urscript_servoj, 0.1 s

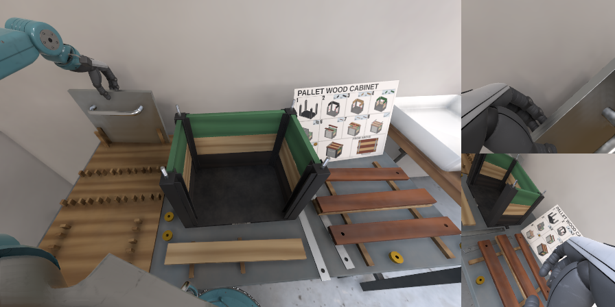R joints 87 95 -53 90 120 -89 -48, 399 -499 339, 0 0 -100, 64 76 0, 19, tips 17 23 106, 17 71 107, 6 44 74. L joints 117 77 -103 68 86 -56 10, 552 623 247, 0 0 -100, -95 -31 0, 26, tips 15 -26 125, 24 -67 126, 6 -67 126. Torso joints 237. Base. Head 20 49. Camera 171 27 560, 62 23 -75, 35 -94 0
servoj([1.5208, 1.6539, -0.9277, 1.5737, 2.1026, -1.5568, -0.8371]) # right
rq_move(204) # right
set_thumb([0.017, 0.023, 0.106]) # right
set_index([0.017, 0.071, 0.107]) # right
set_middle([0.006, 0.044, 0.074]) # right
servoj([2.0362, 1.3525, -1.8049, 1.1864, 1.5069, -0.9850, 0.1772]) # left
rq_move(186) # left
set_thumb([0.015, -0.026, 0.125]) # left
set_index([0.024, -0.067, 0.126]) # left
set_middle([0.006, -0.067, 0.126]) # left
set_torso([0.237])
set_base([0.000, 0.000, 0.0000])
set_head([0.3531, 0.8502])

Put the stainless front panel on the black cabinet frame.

rq_move(202) # right
set_thumb([0.016, 0.023, 0.106]) # right
set_index([0.017, 0.071, 0.108]) # right
servoj([2.0352, 1.3520, -1.8046, 1.1853, 1.5077, -0.9834, 0.1771]) # left
rq_move(195) # left
set_thumb([0.015, -0.029, 0.125]) # left
set_index([0.024, -0.064, 0.126]) # left
set_middle([0.006, -0.064, 0.125]) # left
set_head([0.3512, 0.8506])
